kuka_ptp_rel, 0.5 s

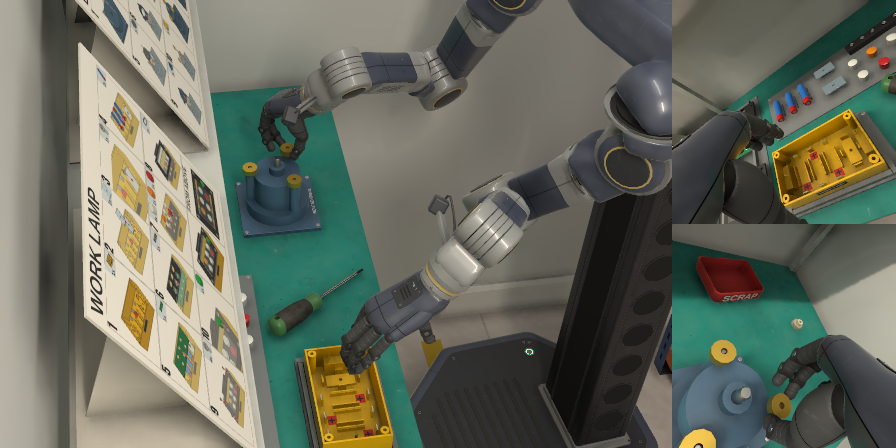R joints 46 28 -67 109 -11 -110 70, 451 -257 880, 0 0 -100, 59 -81 0, 26, tips 16 25 123, 24 69 126, 5 62 123, -10 42 58, -22 40 52. L joints -49 40 76 125 -18 -100 -44, 425 248 939, 0 0 -100, -100 0 0, 96, tips 15 12 123, 21 -106 124, 4 -106 125, -13 -107 122, -28 -104 102. Torso joints 581. Base. Camera 794 1167 2146, -21 -68 -70, -96 27 3

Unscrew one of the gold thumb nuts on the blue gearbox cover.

R: PTP_REL {A1 6.16, A2 -2.02, A3 -2.85, A4 2.73, A5 1.94, A6 6.00, A7 -8.79}
R: GRIP(0.1)
R: SET_thumb({thumb_x 0.2, thumb_y 37.6, thumb_z -17.7})
R: SET_index({index_x -2.7, index_y -18.7, index_z -7.9})
R: SET_middle({middle_x -1.1, middle_y -17.1, middle_z -9.3})
R: SET_ring({ring_x 0.1, ring_y 0.9, ring_z -2.6})
R: SET_little({little_x 0.8, little_y 0.9, little_z -2.4})
L: PTP_REL {A1 -0.17, A2 -0.04, A3 0.03, A4 0.21, A5 -0.01, A6 -0.07, A7 0.04}
SET_base({forward 0.3, left -0.1, turn_left 0.00})
